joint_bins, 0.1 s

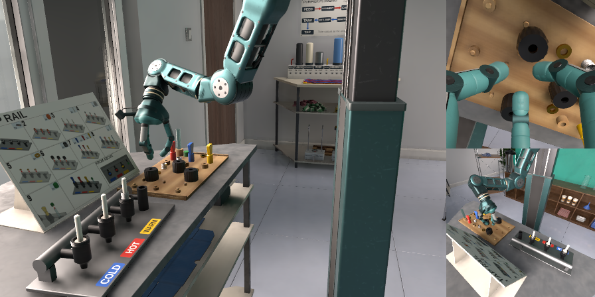R joints 28 19 83 42 -110 86, 456 -120 99, 0 2 -100, -20 -98 -2, 29, tips 0 -23 153, 20 11 152, -20 11 152. Torso joints 741. Base. Camera 43 930 439, 18 -94 -29, -98 -18 -3

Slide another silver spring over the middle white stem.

136 138 106 124 131 113 50 128 128 128 128 128 128 128 128 128 128 128 128 128
